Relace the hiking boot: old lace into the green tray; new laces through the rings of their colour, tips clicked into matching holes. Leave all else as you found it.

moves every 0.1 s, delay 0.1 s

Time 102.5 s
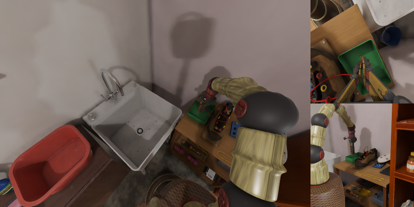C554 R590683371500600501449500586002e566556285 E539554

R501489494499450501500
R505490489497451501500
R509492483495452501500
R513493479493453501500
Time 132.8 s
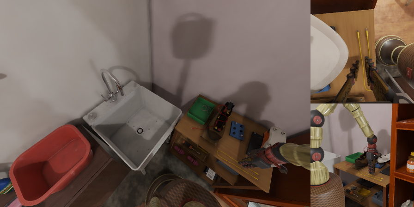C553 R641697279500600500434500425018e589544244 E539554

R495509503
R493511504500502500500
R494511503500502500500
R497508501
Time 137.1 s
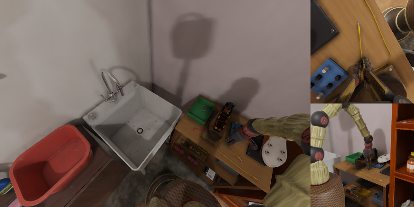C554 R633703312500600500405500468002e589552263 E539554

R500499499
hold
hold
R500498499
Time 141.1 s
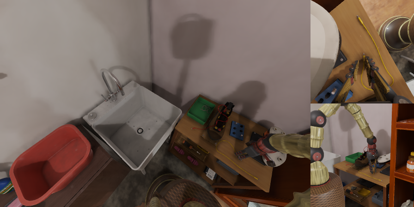C553 R644701292504600500407504464022e592548252 E539554

hold
hold
hold
hold
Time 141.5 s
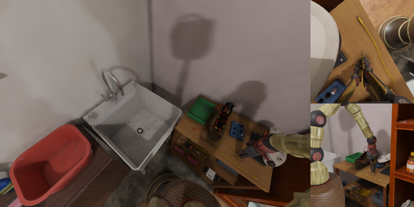C553 R644701291504600500407504464000e592548252 E539554

hold
hold
R495508496500500506518
R495505497500501507500
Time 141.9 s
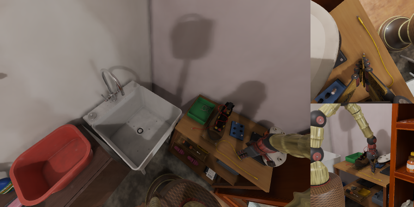C553 R644701291504600500407504464000e592548252 E539554

R495501500500501507500
R495498505500502507500
R494498511500502506500
R493498516499502505500
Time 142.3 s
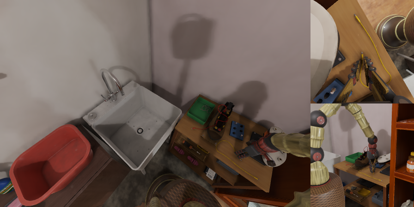C553 R642700293499600500406499466016e592548252 E539554

R493498514499501503500
R495497509
R497497503
R498498500
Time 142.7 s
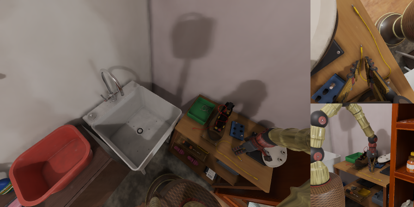C554 R640699297496600499405496468018e592549254 E539554

hold
hold
R501502502500501498500
R501504504501501497500
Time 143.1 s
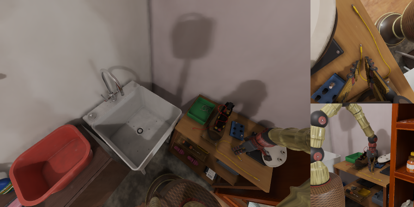C553 R639700298496600500405496468018e592549255 E539554

R501507504501500497500
R501507502
R500506501500500499500
R500504500
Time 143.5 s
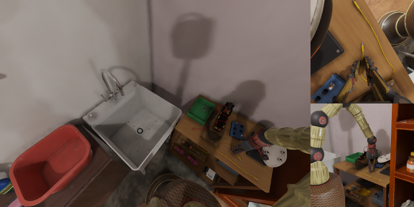C553 R640703299499600500405499468018e592551256 E539554

hold
hold
R500501499500500500491
R500501499500500500491
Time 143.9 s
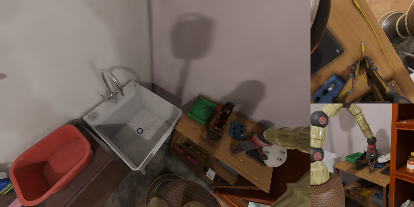C553 R640703300500600500405500468018e593551257 E539554

R499501499500500500491
hold
hold
hold
R499501498500500500494
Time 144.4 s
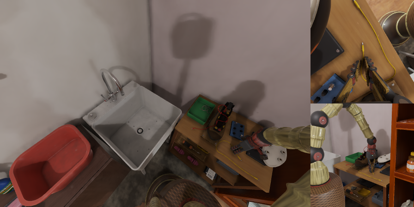C553 R640703300500600500405500468012e593551257 E539554

R499500498
hold
hold
hold
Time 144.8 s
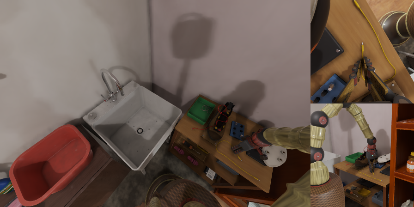C553 R640704299500600500405500468007e593551257 E539554

hold
R500499499500500500495
hold
hold
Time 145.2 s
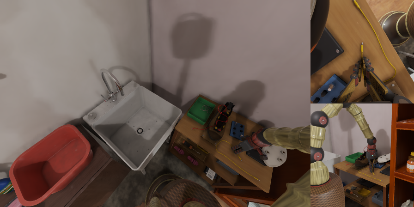C553 R640704299500600500405500468002e593551257 E539554

hold
hold
hold
hold
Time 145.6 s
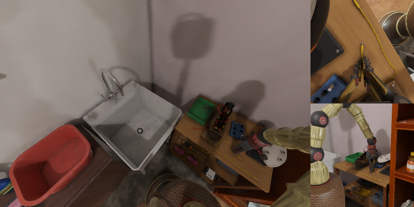C553 R640704299500600500405500468002e593551257 E539554

hold
hold
R498498500
R497497502500499500500
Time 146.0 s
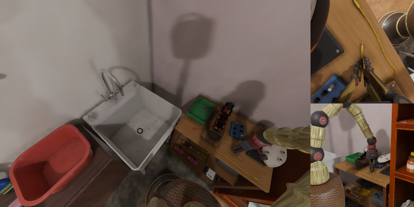C553 R640704299500600500405500468002e593551257 E539554

R493495506501497500500
R490495510501495500500
R486496512500493500500
R485498513500492500500
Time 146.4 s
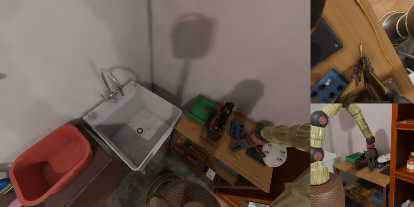C553 R637703303500600500407500464002e591551258 E539554

R488499511500493500500
R492499506500495500500
R496499502
hold
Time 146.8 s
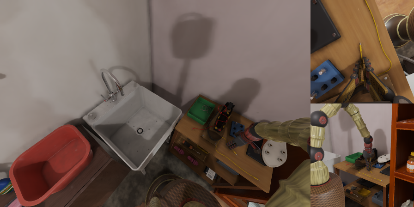C554 R633703306500600500410500456002e589551260 E539554

hold
hold
hold
hold
hold
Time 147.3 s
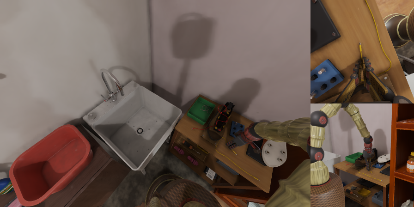C554 R633703307500600500411500455002e588551260 E539554

hold
hold
R500499499500500500520
hold
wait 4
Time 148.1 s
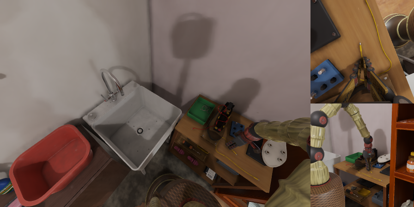C554 R633703307500600500411500455008e589551260 E539554

hold
hold
R500497499
R500494498
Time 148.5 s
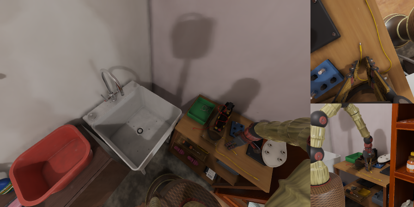C554 R633703307500600500411500455022e589551260 E539554

R501491497
R503488494
R505488490501499500500
R508489487501498500500
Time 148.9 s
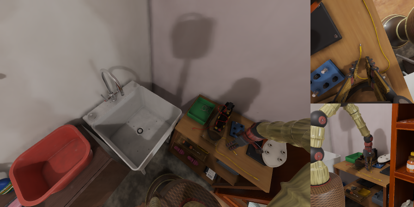C554 R634699305500600500411500455022e588549258 E539554

R508492487500498500500
R507496489
R504498492500499500500
R501498496500499500500
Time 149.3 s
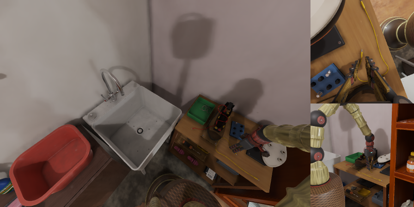C553 R636697301500600500412500453022e588547255 E539554

R500498498
hold
hold
R501502498500502500500
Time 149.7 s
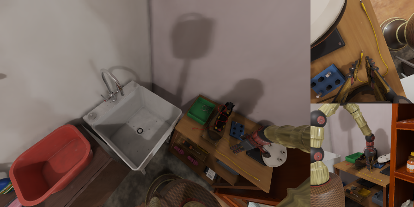C553 R637697300500600500412500453022e588547254 E539554

R502505496500504500500
R503508495500506500500
R503510495500507500500
R502510496500505500500
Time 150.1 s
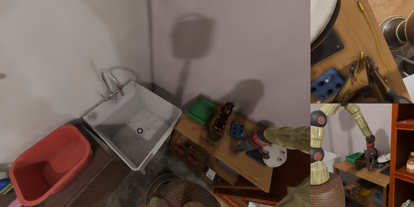C553 R638699299500600500410500457022e589548255 E539554

R501508498500503500500
R500504499
R500502499
R499502499
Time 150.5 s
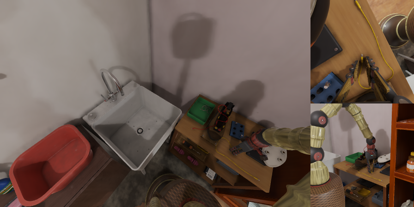C553 R638703299500600500408500462022e591550256 E539554

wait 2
R499502499500500500490
R499502499500500500490
R499502499500500500490
hold
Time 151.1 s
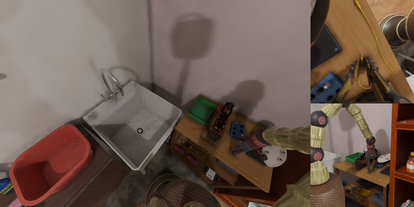C553 R638703299500600500408500462022e592551257 E539554

hold
R499501499500500500484
hold
hold
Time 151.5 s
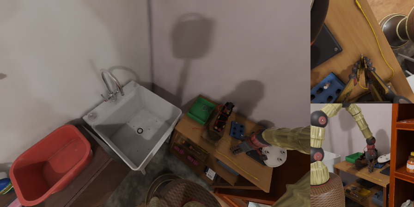C553 R638704299500600500408500462006e592551257 E539554

hold
hold
hold
hold
R500494499
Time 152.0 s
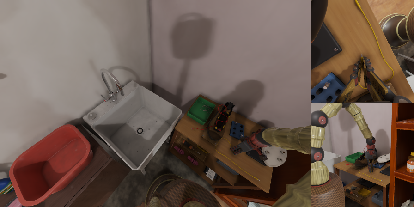C553 R638704299500600500407500462004e592551256 E539554

R500486499
R500474501501503500500
R499466503500509500500
R500464511500521500500
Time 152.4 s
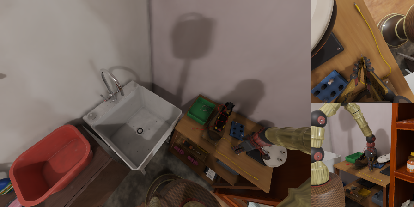C554 R638697299500600500406500465004e589548254 E539554

R500466518500533500500
R501469524500543501500
R502471528500549501500
R505473529500553501500
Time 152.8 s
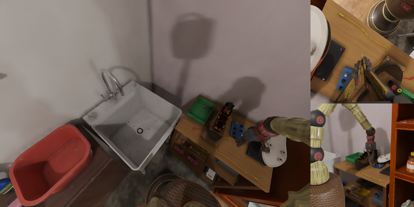C553 R639684307500600500401500514004e584544253 E539554

R508473529500553500500
R510473528501553500500
R511474528501553500500
R512474528501553500500
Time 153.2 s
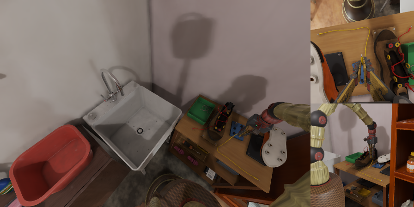C554 R642674318500600499431500572004e584544256 E539554

R512475528500552499500
R508478527501549496500
R502481526500545492500
R494485525498539485500
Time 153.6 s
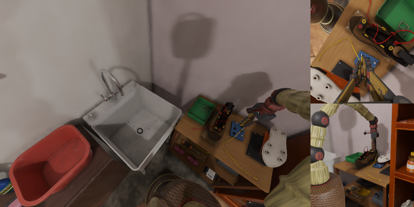C554 R646664331503600499505501600004e584545260 E539554

R489489525495534481500
R486493526492531479500
R486494527489530479500
R487496526486529480500
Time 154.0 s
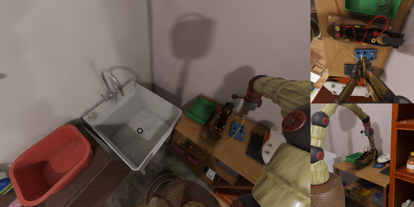C554 R642660342526595483552501586004e579547269 E539554

R488497525484529482500
R490499522484526484500
R492503518485522487500
R494510510487514490500
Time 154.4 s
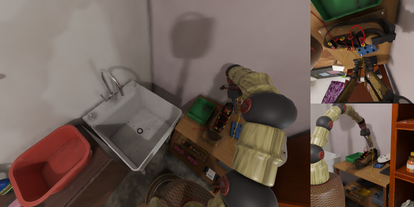C554 R638659353535580452580501559004e577564291 E539554

R497515503490508494500
R499513499494503496500
R500509497497501498500
R500504497
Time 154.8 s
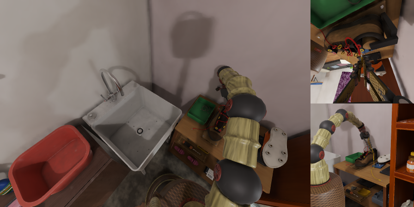C554 R637664355535571439586500550004e578580303 E539554

hold
R500499499
hold
hold
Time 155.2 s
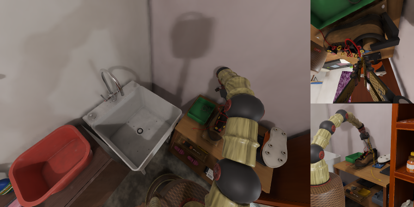C554 R637665355536570438586500550004e578581304 E539554

hold
hold
R501499497
hold
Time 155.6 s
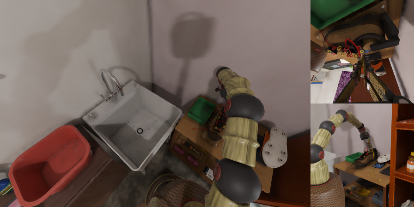C554 R637665355536570438586500550004e578581304 E539554

hold
hold
hold
R500500498
R500503498
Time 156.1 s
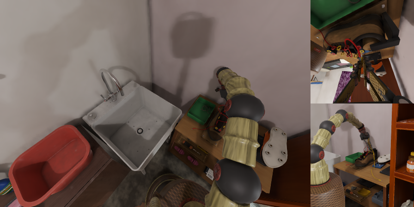C554 R637666355536570438586500550004e578581304 E539554

R500505498
R500504498
R500502498
R500501499
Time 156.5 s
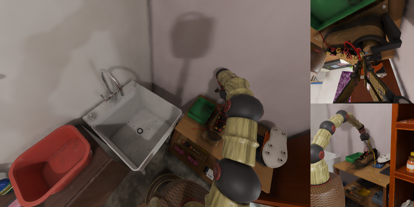C554 R637668355536570438586500550004e578582304 E539554

R500500500
R499499501
R497498502
R496496504
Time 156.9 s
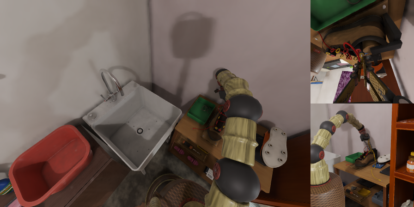C554 R637669355536569438586500550004e578583305 E539554

R495495505
R495496506
R495497505
R496497504
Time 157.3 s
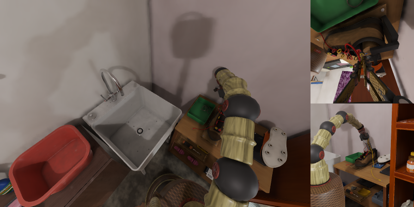C554 R636667357536570438586500550005e577584306 E539554

R497497503
R498497502
R499498501500500500500
hold
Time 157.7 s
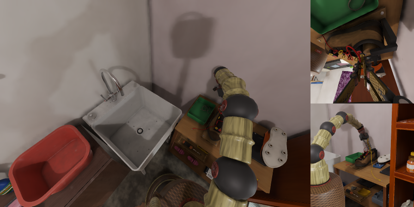C554 R635667359536570438586500550004e577585307 E539554

hold
hold
hold
hold
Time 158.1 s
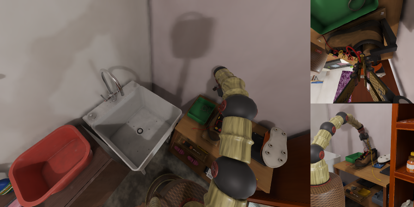C554 R635667359536569438586500550005e577586307 E539554

hold
hold
R500498498
R500499497
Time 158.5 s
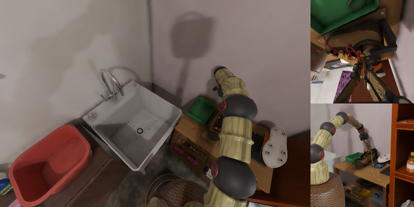C554 R635667359536569438586500550005e577585307 E539554

R501500496
R501502496
R501503496
R500504496
